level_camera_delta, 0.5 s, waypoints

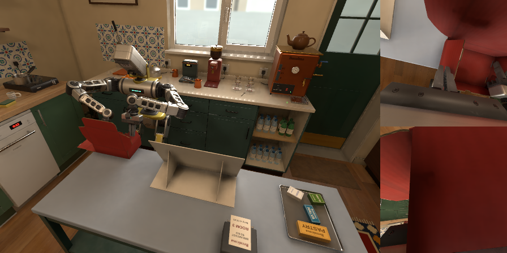R -551 742 909, -17 69 -70, 97 0 -24, 2. L -325 642 898, -7 97 -25, -97 -1 23, 4. Base. Camera 800, 1 54 84, 100 -3 0

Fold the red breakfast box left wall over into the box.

R501508500498499500498 L489542491497500499559 B500500500
